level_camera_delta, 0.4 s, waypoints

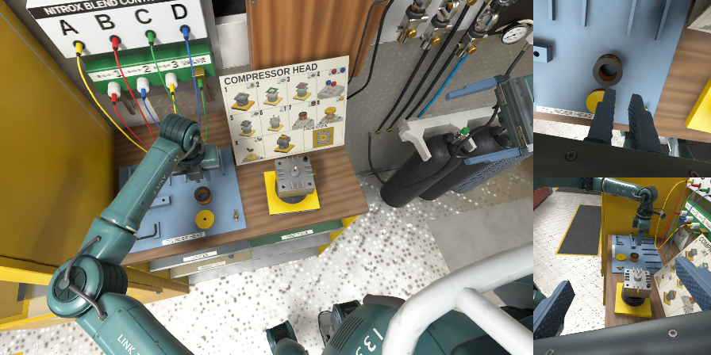R 349 412 291, -95 29 -13, -22 -31 92, 110. L -166 670 314, 1 100 1, 99 -1 17, 16. Base. Camera 807, 0 91 42, 100 0 0

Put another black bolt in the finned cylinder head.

R500500500 L356544473499497501500 B500500500
